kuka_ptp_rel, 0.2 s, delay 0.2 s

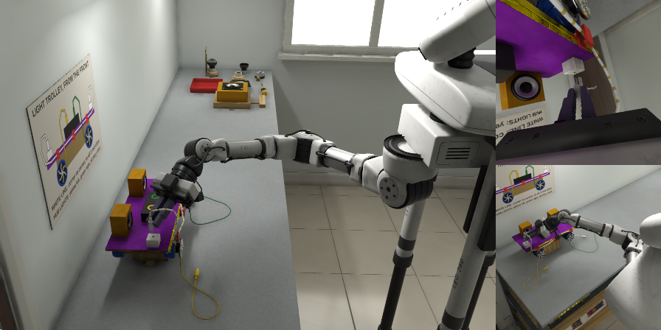R joints 64 81 -79 97 -68 47 148, 859 7 196, 50 72 -49, -82 58 1, 10. Torso joints 640. Base. Camera 724 983 868, -8 -88 -47, -100 8 2

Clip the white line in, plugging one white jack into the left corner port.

PTP_REL {A1 0.01, A2 -0.11, A3 -0.11, A4 0.02, A5 -0.08, A6 -0.08, A7 -0.06}
GRIP(0.0)
